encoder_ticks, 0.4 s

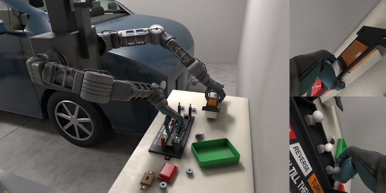R joints 90 18 -116 96 38 -87 69, 571 -101 913, 13 -60 -79, 98 19 2, 19, tips 16 27 124, 24 60 125, 6 61 125, -10 43 56. L joints 96 34 -121 74 59 -49 56, 708 279 924, 1 26 -96, -100 1 -1, 52, tips 15 -12 125, 24 -79 125, 6 -79 125, -11 -43 56. Torso joints 369. Base. Camera 770 -866 1517, -36 82 -45, 93 37 -6
3071,2248,729,3145,2482,1061,2833,19,16,27,124,24,60,125,6,61,125,-10,43,56,3143,2434,669,2894,2722,1493,2683,52,15,-12,125,24,-79,125,6,-79,125,-11,-43,56,369,0,0,2048

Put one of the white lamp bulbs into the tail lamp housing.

3095,2253,728,3159,2499,1056,2834,50,15,15,124,24,78,125,6,78,125,-10,42,61,3147,2435,670,2896,2725,1490,2679,38,17,-41,119,23,-65,123,6,-65,121,-11,-43,56,366,0,0,2048
